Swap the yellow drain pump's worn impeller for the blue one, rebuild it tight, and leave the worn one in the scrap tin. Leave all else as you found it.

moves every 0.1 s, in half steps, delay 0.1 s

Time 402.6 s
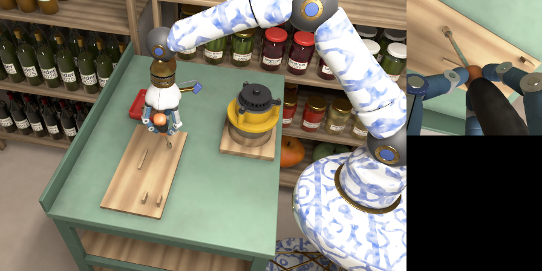C547 R480678426496598482479482404020t500484646i518508646m483508646e557587421

R508490540454500509500t500509496i483493491m517492491
R507494529467500506500
R505496517479500504500
R502498507490500502500
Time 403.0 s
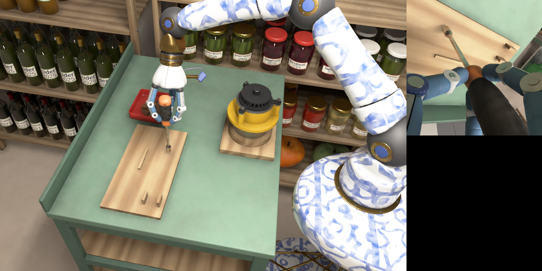C547 R481676432491591458481458412020t500484646i518508646m483508646e560594433

hold
hold
hold
R500502500
R500506500
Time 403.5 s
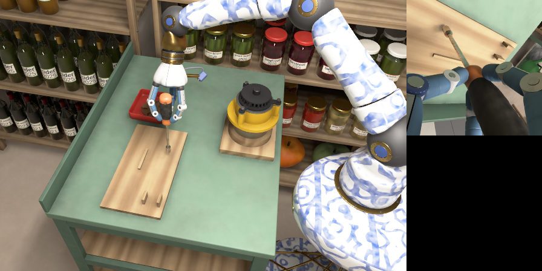C547 R481676432490590457481456412020t500484646i518508646m483508646e561595433

R500510500
R500512500
R500512500
R500510500
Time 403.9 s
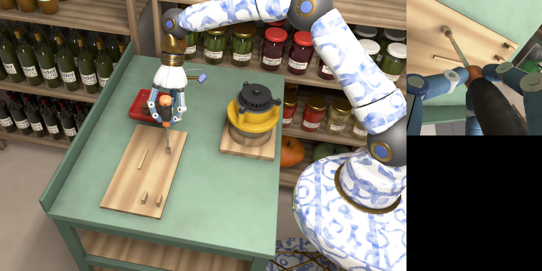C547 R481679432491590457481456412020t500484646i518508646m483508646e560596434

R500498500
hold
hold
hold
